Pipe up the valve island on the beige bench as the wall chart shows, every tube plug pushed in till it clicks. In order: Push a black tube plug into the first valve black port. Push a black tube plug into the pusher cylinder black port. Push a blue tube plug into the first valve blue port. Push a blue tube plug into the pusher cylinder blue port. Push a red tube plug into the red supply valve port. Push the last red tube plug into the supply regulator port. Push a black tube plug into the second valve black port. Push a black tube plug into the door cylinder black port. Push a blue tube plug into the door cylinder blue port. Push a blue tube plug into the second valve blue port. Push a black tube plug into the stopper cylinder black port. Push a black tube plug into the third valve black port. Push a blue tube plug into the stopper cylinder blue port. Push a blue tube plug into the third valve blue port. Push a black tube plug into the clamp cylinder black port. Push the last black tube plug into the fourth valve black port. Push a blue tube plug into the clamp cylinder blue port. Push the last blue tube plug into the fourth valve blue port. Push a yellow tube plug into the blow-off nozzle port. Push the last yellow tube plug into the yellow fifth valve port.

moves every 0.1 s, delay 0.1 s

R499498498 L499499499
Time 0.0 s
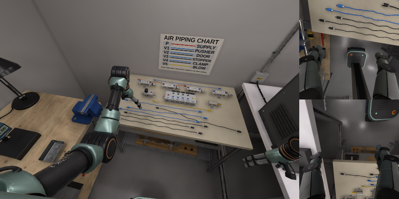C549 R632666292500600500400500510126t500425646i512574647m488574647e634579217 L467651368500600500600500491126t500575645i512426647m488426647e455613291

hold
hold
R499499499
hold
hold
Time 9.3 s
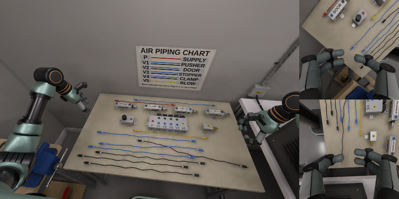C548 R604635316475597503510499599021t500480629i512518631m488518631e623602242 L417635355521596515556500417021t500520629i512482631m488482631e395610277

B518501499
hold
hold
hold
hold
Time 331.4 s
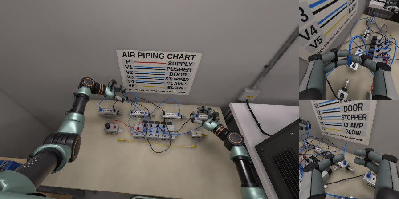C549 R565651359451517585587499550022t500480630i512519631m488519631e583630230 L471648386579553531537500407003t500511628i512492630m488490630e427616288

L552516489508482483500
L546523484510482483500
L537530483510484485500
L527537486508487489500
L515535492505492494500
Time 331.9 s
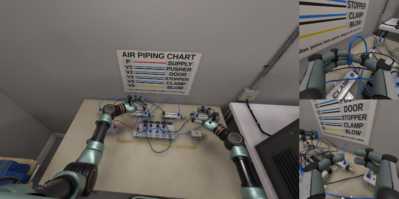C549 R565651359451517585587499550022t500480630i512519631m488519631e583630231 L493662381576524561563500422003t500511628i512492630m488490630e442629268

L507530496
L502518498501499499500
L500507498
hold
hold
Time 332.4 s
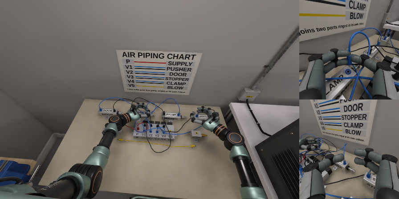C549 R565651359451517585587499550022t500480630i512519631m488519631e583630230 L496671379574521564565500424003t500511628i512492630m488490630e445628268

hold
hold
hold
L499507501
L498515502
L499513502
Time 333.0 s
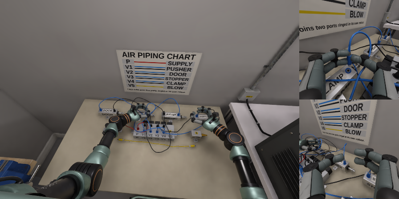C549 R565651359451517585587499550022t500480630i512519631m488519631e583630230 L495674380574521564565500424003t500511628i512492630m488490630e445627272

L499508500
L500505499
L499504498
L498503497
L496503495
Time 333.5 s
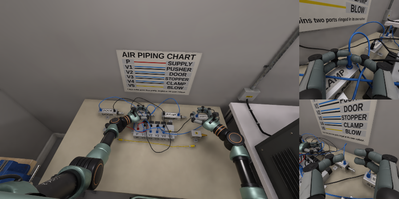C549 R565651359451517585587499550022t500480630i512519631m488519631e583630230 L495677380574520564565500424003t500511629i512492630m488490630e445626274

L494504493
L494505493t500484489i500514492m500514491
L495505494
hold
hold
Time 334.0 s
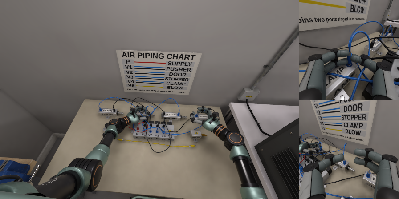C549 R565651359451517585587499550022t500480630i512519631m488519631e583630230 L494678379574520564565500424003t500512629i512492630m488490631e444626273

L496506494
L495508493
L495510493
L496511494
L497512495t500483488m500516490
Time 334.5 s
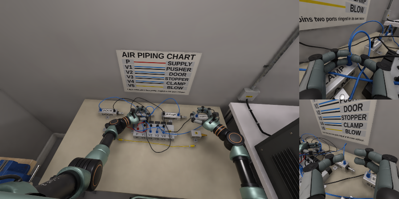C549 R565651359451517585587499550022t500480630i512519631m488519631e583630231 L494679379575519564565501424003t500512629i512492630m488490631e444626274

L498512495
hold
hold
hold
L498504497499500500500t500485489i500512493m500514491
R499499499 L498499497500500500500t500494495i500503497m500505495
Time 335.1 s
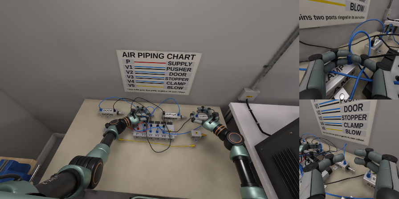C549 R565651359451517585587499550022t500480630i512519631m488519631e583630231 L494679379574520564565501424003t500511630i512492630m488490631e444626275

R499497495496497497500 L491493492t500505500i500493500m500495498
R499495488492493494500 L482484487499501500500t500508501i500490501m500492499
R499493480488488491500 L473468490499504502500t500509501i500489501m500491500
R500493476485485488500 L467457500498508504500t500507500i500494501m500494501
R502494479484484485500 L463459518496512506500t500502500
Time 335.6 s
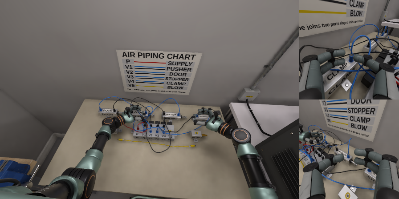C549 R564649352442538572577498563022t500480630i512519631m488519631e592627230 L484668376577524559560502420021t500520630i512482630m488483630e436629266

R502495481484483485500 L460465531494516509500
R502496484486483485500 L457470532493518512500t500499500
R503496485488482485500 L455473523493519515500
R504498487489480485500 L454477499493519519500
R504501490490479485500 L456482476494518522500
